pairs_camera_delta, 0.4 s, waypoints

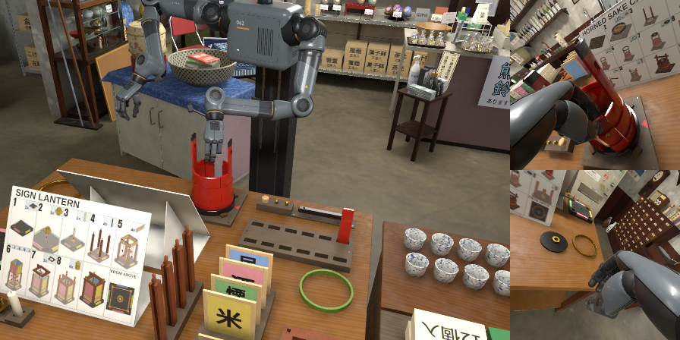R -510 -224 1756, -4 86 51, -74 32 -59, 17, tips 17 30 123, 25 64 125, 6 63 125, -13 40 67. L -167 -44 1557, -11 91 41, -18 -42 89, 2, tips 17 -38 123, 24 -56 124, 6 -55 125, -13 -42 57. Base. Camera 938, 4 -86 -51

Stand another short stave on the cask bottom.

R: position x=+0 y=+0 z=+0 grip=+1 thumb thumb_x=+0 thumb_y=+0 thumb_z=+0 index index_x=+0 index_y=+1 index_z=+0 middle middle_x=+0 middle_y=+0 middle_z=+0 ring ring_x=+0 ring_y=+0 ring_z=+0 | L: position x=+0 y=+7 z=+4 rotation rx=+0.2 ry=-0.1 rz=-0.3 grip=-1 thumb thumb_x=+4 thumb_y=-28 thumb_z=-14 index index_x=-1 index_y=+14 index_z=-6 middle middle_x=+0 middle_y=+16 middle_z=-9 ring ring_x=+0 ring_y=+0 ring_z=+0 | base forward=+0 left=+0 turn_left=+0.0
